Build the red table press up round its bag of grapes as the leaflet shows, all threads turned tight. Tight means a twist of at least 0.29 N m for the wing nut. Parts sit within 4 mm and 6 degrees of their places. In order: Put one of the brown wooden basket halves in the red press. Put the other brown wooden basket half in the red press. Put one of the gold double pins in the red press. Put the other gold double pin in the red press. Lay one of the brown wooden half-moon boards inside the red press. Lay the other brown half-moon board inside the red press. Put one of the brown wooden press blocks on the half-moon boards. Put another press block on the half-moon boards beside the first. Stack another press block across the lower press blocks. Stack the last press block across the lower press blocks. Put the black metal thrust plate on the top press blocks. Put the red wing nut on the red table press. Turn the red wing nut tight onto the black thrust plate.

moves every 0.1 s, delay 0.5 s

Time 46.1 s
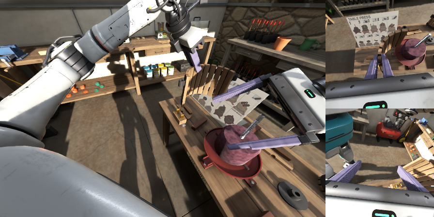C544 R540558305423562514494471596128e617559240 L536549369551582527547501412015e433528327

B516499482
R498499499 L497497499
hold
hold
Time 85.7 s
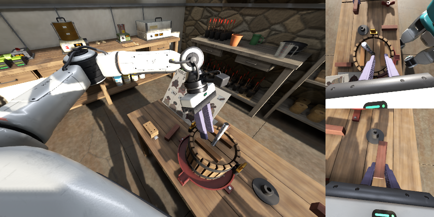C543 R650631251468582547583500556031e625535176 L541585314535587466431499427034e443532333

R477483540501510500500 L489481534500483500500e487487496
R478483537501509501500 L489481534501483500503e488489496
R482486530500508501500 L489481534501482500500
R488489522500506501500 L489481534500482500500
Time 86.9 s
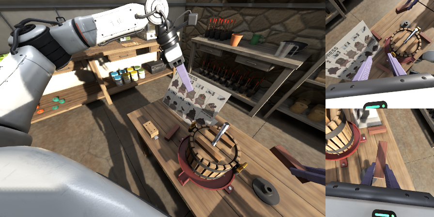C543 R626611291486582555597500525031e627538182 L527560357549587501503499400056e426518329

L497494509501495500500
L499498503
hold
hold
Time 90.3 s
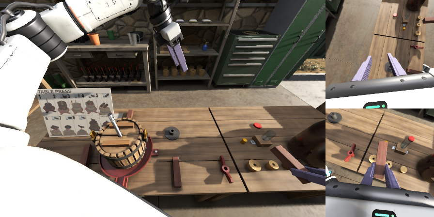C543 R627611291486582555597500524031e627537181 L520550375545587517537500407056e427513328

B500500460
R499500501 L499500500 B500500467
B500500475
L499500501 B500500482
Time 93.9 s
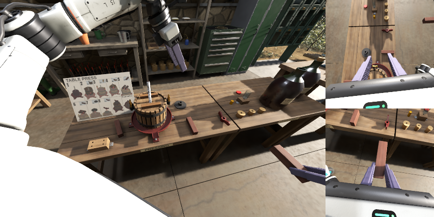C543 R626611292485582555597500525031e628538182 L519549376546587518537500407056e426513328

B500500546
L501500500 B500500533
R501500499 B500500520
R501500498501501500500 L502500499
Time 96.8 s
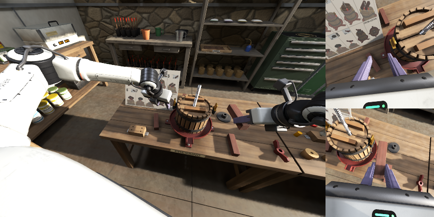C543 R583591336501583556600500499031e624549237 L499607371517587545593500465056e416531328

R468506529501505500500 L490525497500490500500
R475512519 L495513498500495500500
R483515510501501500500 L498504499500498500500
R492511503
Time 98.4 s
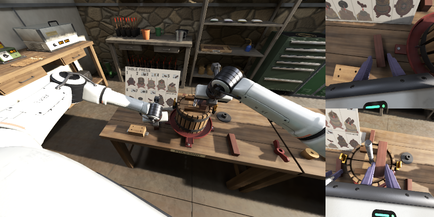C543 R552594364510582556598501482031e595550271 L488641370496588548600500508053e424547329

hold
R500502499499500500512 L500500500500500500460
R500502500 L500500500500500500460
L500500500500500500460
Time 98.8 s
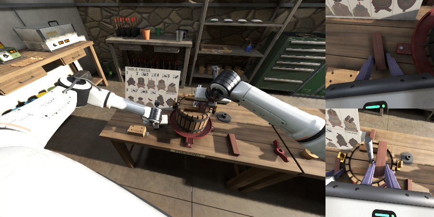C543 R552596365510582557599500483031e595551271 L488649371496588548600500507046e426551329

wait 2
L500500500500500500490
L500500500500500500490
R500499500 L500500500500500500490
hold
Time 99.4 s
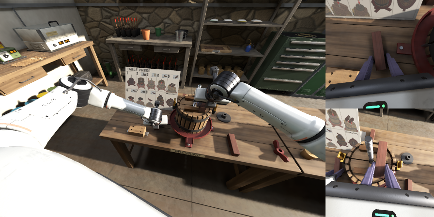C543 R552597365510582557599500483039e595551271 L488649371497587548600500507036e427551329

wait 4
R500488498 L500487500
R500475495 L500473500
R500467492 L503462501
R504469489500500500504 L505457501
R518481483 L510452501500501500500e498476502
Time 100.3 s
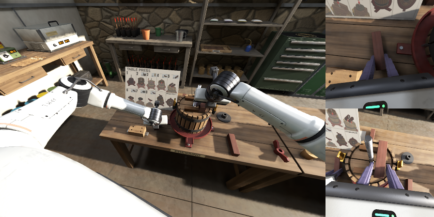C543 R552597364510582556599500483043e595551271 L488649371497587548600500507031e427551329

R532496475500500500507 L514449501500502500500e503472503
R537514472 L517448501500503501500
R535526474500501500503 L518448500500504501500
R532533476 L519448500501504500500
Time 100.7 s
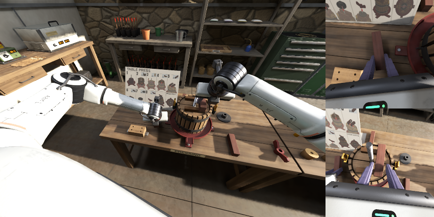C543 R552588363510582556599500483043e596547271 L488639371497587548600500507031e424547330

R530537478 L521450499500504499500
R529540479e519514467 L526452497500505500500
R528541480499500500504e516512468 L532457495500507500500
R526541480e513513469 L541470493501508500500
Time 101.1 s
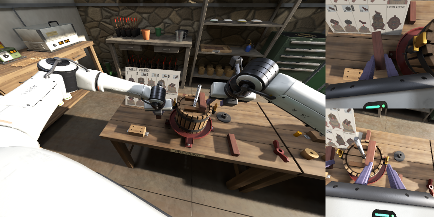C543 R563585353510582557599500483050e607548262 L494618372498588548600500504031e424536331

R526542481500501500500e511512470 L549484492501508500500
R526542481e509512470 L552497493500507500500
R526541481 L550505495500505499500
R527539480 L537513496501503499500
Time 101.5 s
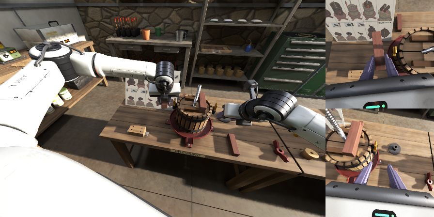C543 R577601344510582557598500482053e617555247 L503596371502588548600500497031e428527331

R526536481 L523516497
R521529484 L510511499
R516521488 L503504500
R509511494
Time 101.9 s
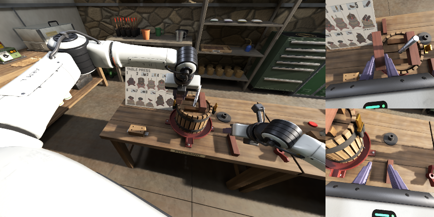C543 R588619335511582557598500481057e622560234 L523587368506588548599500486031e444523332

hold
R500500500
hold
R500501500500501500496 L499500500
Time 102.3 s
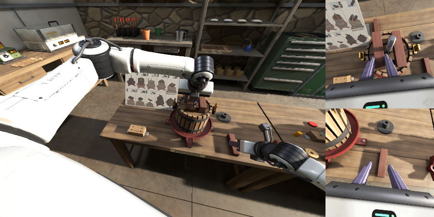C543 R599635327511582556598500481057e624563223 L535593367508587548599500483031e454526332

R500507503 L500502500
R500515505500500500492 L500505500
R500519506500500501500 L500506500
R501519506500500501489 L500505500
R501517506 L500504499499501500500
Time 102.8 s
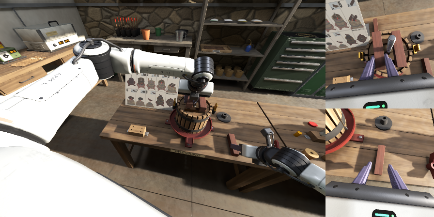C543 R601637326511582556598500481057e625564221 L535593367508587548599500483031e455526332

R501515504500501500500e496505506 L500504499
R500509502e498502504 L500503500500500500500
hold
hold
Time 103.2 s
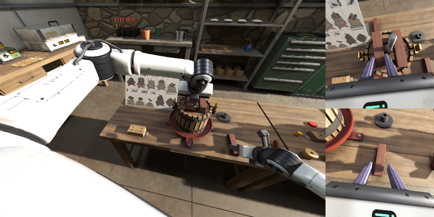C543 R602643327511582556598500481049e623567223 L535595367508587548599500483031e455527332

R501500500500500500460 L500501500500500500512
R501500500500500500460
R500500500500500500460
hold
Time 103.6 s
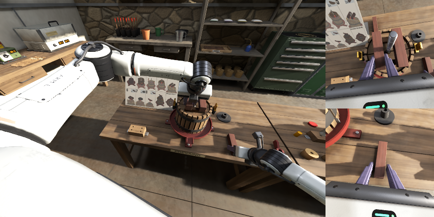C543 R602649329511582556598501480046e621569226 L535596367509587548598500483031e454528332

R500500500500500500462
hold
hold
hold
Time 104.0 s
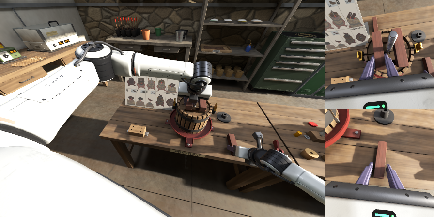C543 R602649330511582556598501480046e621569226 L535597367508588548598500483039e455528332

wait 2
R500489500 L500487498e500490499
R500477500 L499473496
R499467500500499500500 L498464495
R495465500500497500500 L494465497499500500500
R489466500500491500500 L480472507498498501500
R482467500500486500500 L465482518497497501500
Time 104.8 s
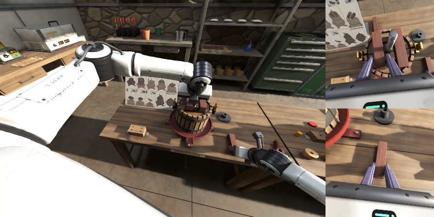C543 R602649330511582556598501480031e621569226 L535597367509587548598500483043e455528332

R479467500500484500500 L458494526497497500500
R477467500500484500500e506482500 L456503529497498500500
R479468500501484500500e505482500 L456508529497498501500
R480471500501485500500 L457508527498497501500
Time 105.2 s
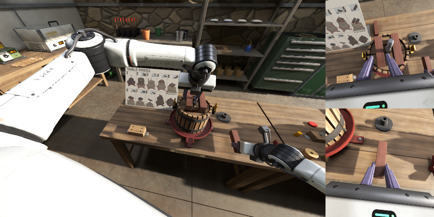C543 R601637329510582556598501482031e624564224 L534583366509588547598500483043e453521331

R484477499500488500500 L465506521498498501500
R489483499500492500500 L474503515
R495491500500496500500 L486501508499499500500
L496500502500499500500
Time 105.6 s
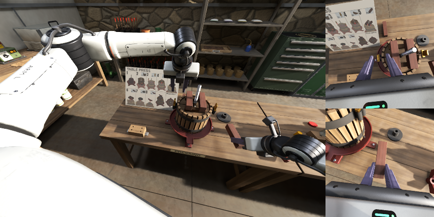C543 R593622329497582557600500504031e627557223 L517579375507590544599499487043e439521331

R500500500
hold
L500500500
hold
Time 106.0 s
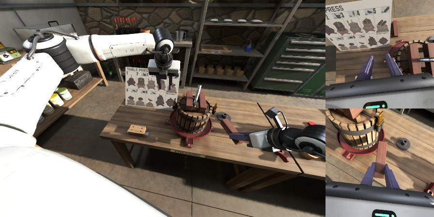C543 R586612329487582556598500522031e628552224 L501582385505591541599500489043e428523330

B504500498
B514500494
B528500487
B542499481
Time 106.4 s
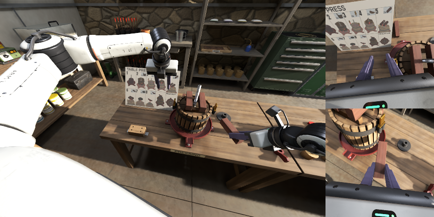C543 R585612329487582556597500523031e628552224 L500582385504591541599500490043e427523330

B552499476
B558499474
L501501500 B559499474
B555498476
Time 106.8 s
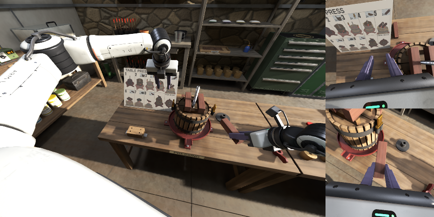C543 R585611329487582556597500523031e628552224 L500582385504591541599500490043e426523329

B547499479
B535499483
L498498499 B521500490
hold
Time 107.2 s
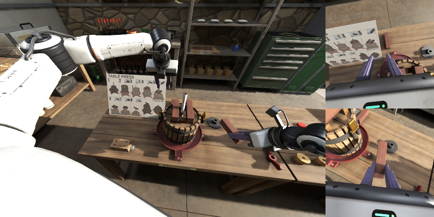C543 R585612329487582556597500523031e626552222 L500582385504591541599500490043e425523327

hold
hold
hold
hold
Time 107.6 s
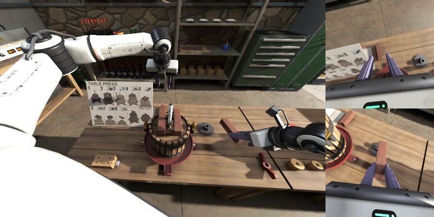C544 R585612328486582556597500523031e627552223 L500583385504591541599500490043e426523328

hold
hold
R490491494500495500500 L498513499
R479482488500490500500 L497527499499499500500
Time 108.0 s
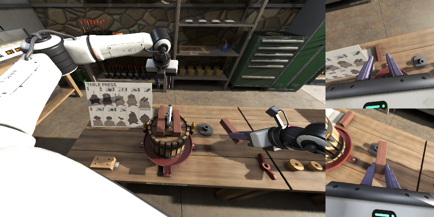C543 R585612329487582556597500523031e628552224 L500582385504591541599500490043e427523331

R470473484500487500500 L497540499498498500500
R464469482500484500500 L498546501498498500500
R461468482500482500500 L499551502498499500500
R460469484500482501500 L500551503498499500500
R459470487500482501500 L499551504499498500500
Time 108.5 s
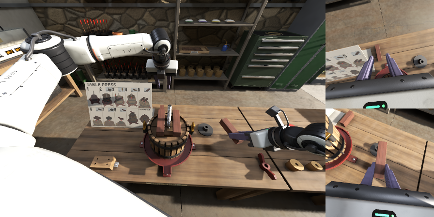C543 R583611328485582555597500526031e628551224 L500584385504591541599500490043e427524330

R459472489500481501500 L498550504499498500500e509520501
R460474491500481501500 L497549504498499500500e509520500
R462477493500482500500 L495546504498499500500e507520499
R463479497500482500500 L495537503499499499500
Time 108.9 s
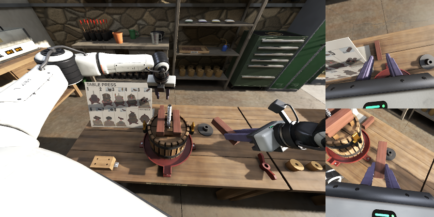C543 R569598320473582551588500547031e629547223 L499603385503592538600500492043e428533331

R463482499500482501500 L495526501
R463485501500482501500e487494529 L497513501
R465489503501483501500 L499504500500500500500
R467493506501483501500
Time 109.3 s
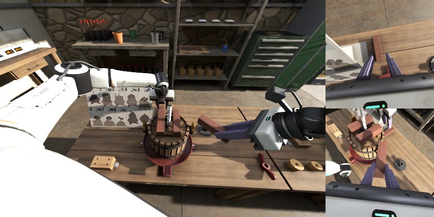C543 R552586315460582541572500569031e627544231 L498625387502593536600500495043e432542332

R469497508500482501500
R470500511500482500500
R472504512501483500500
R474511515501483501500
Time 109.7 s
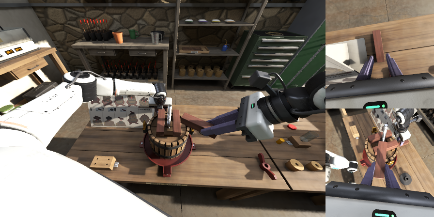C543 R535578314450582528550501586031e622542244 L496638388502594535600499496043e433548331

R478517518500484501500 L500500500
R486520517500490500500
R494519515501496500500
R499511508501499500500
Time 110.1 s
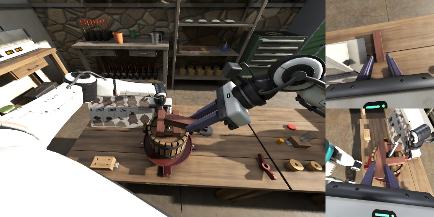C543 R521577317444581514525501597031e612542258 L496638388502594535600499496043e433548331

hold
hold
R501500500
L500501500
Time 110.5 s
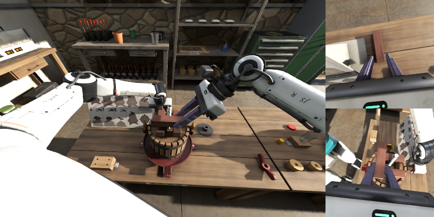C544 R512583323441581501503502600031e600545268 L496638388502594535600499496043e433548331

R501502501 L500508502
R500504501 L500515503
R500505501500500499500 L501520503
R500505501 L501520503
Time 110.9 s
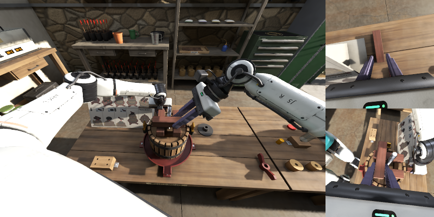C543 R512586326442581501502501600031e599547269 L496638388502594535600499496043e433548331

R501504501501501499500 L500518503
R501504500 L501515503
L500509501
R500501500 L500504500
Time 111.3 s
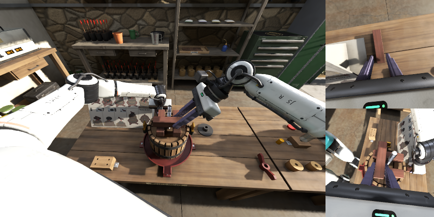C543 R512587326442581501502501600031e599547269 L496642388502594534600499496043e434550331

hold
R500501500500500500512 L500502500500500500460
L500501500500500500460
L500501500500500499460
